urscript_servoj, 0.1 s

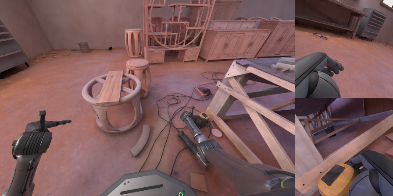R joints 30 18 50 -45 -84 165, 672 -623 82, 53 -62 -58, -76 -65 0, 81, tips 18 6 148, 25 104 149, 5 106 149, -15 106 145, -33 104 130. L joints 10 32 144 -12 -109 106, 544 452 387, 79 -5 -62, -7 -100 -2, 114, tips 18 13 147, 25 -124 148, 5 -124 149, -15 -125 145, -33 -123 122. Torso joints 98. Camera 138 -11 838, 77 -10 -63, -13 -99 0
servoj([0.5157, 0.3136, 0.8705, -0.7883, -1.4623, 2.8829]) # right
rq_move(73) # right
set_thumb([0.018, 0.006, 0.148]) # right
set_index([0.025, 0.104, 0.149]) # right
set_middle([0.005, 0.106, 0.149]) # right
set_ring([-0.015, 0.106, 0.145]) # right
set_little([-0.033, 0.104, 0.130]) # right
servoj([0.1762, 0.5583, 2.5073, -0.2095, -1.9012, 1.8546]) # left
rq_move(0) # left
set_thumb([0.018, 0.013, 0.147]) # left
set_index([0.025, -0.124, 0.148]) # left
set_middle([0.005, -0.124, 0.149]) # left
set_ring([-0.015, -0.125, 0.145]) # left
set_little([-0.033, -0.123, 0.122]) # left
set_torso([0.098])

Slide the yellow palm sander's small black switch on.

rq_move(115) # right
set_thumb([0.018, 0.017, 0.148]) # right
set_index([0.025, 0.094, 0.149]) # right
set_middle([0.005, 0.096, 0.149]) # right
set_ring([-0.015, 0.095, 0.145]) # right
set_little([-0.033, 0.095, 0.130]) # right
servoj([0.1765, 0.5575, 2.5069, -0.2100, -1.9008, 1.8538]) # left
